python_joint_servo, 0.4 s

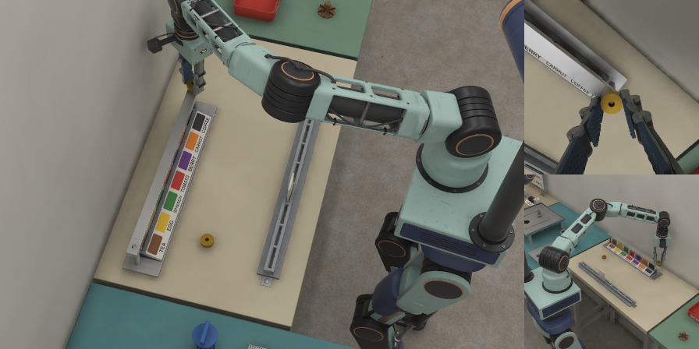R joints -25 73 -70 71 66 78 81, 641 -76 965, -1 0 -100, 86 -51 0, 28. Torso joints 435. Base. Camera 122 1053 2585, 15 -50 -85, -94 -33 3
arm.servo_j([-0.443, 1.269, -1.218, 1.234, 1.155, 1.359, 1.420])
arm.gripper.move(0.028)
torso.move(0.435)
base.move(0.000, 0.000, 0.000)

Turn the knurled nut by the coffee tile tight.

arm.servo_j([-0.441, 1.269, -1.213, 1.230, 1.153, 1.356, 1.399])
arm.gripper.move(0.038)
